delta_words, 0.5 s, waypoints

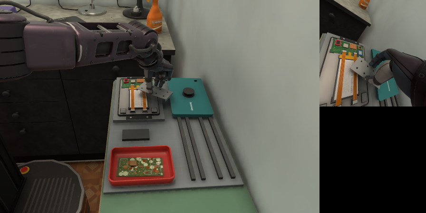R 4 371 570, 0 100 0, 49 0 87, 30, tips 12 17 104, 19 59 105, 5 61 105, -8 36 48, -18 35 43. Base. Camera 1317, 3 61 79, 100 -5 0

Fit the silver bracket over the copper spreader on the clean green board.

R left 51 down 2 away 74 ccw 32 close 15t502515497i499494499m500492498r500500500l500500500 B500500500
